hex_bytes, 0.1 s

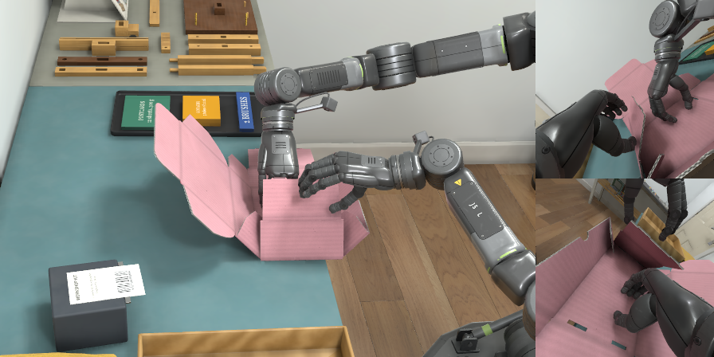R 81 925 1333, 0 100 -1, 9 -1 -100, 37, tips 16 23 123, 21 74 125, 4 76 125, -12 78 122, -27 80 109. L 140 834 1221, -57 82 6, 81 57 -8, 53, tips 14 -16 124, 21 -84 125, 4 -83 125, -12 -84 121, -28 -86 109. Base. Camera 1722, 3 55 84, 100 -5 0

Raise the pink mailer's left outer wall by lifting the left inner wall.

8008008008008008008AF8008008008008008008008008008008008008008008007C77867397A985187B58E8038107FE800800800800800800800800800800800800800800800
